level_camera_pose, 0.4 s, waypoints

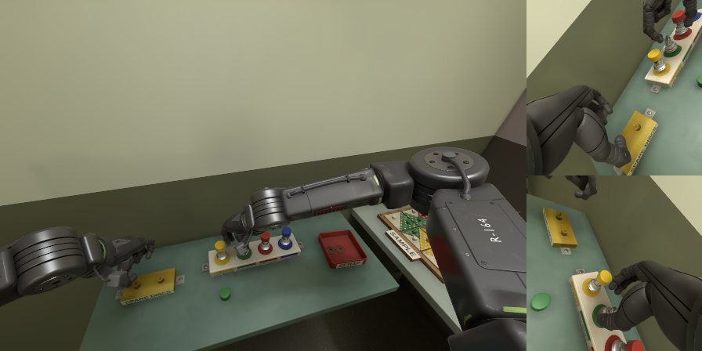R -68 456 346, 0 100 0, -76 0 64, 39, tips 13 13 105, 20 65 105, 6 65 105, -8 34 55, -18 33 50. L -272 439 269, 0 100 0, -14 0 -99, 24, tips 13 -14 91, 14 -65 92, 5 -37 62, -8 -34 55, -18 -32 50. Base. Camera 1324, 0 56 83, 100 0 0
R483614336500600500424500564039t500500500i500500500m500500500r500500500l500500500 L432610317500600500486500401024t500500500i500500500m500500500r500500500l500500500 B500500500

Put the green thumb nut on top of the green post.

R476625319500600500404500526039 Ll500500499
